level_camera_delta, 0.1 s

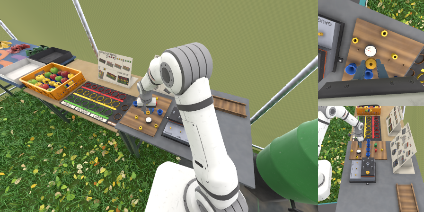R -74 629 474, 0 100 0, -100 0 -1, 28. Base. Camera 737, 0 76 64, 100 0 0

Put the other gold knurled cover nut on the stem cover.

R519494501500480499473 B500500500
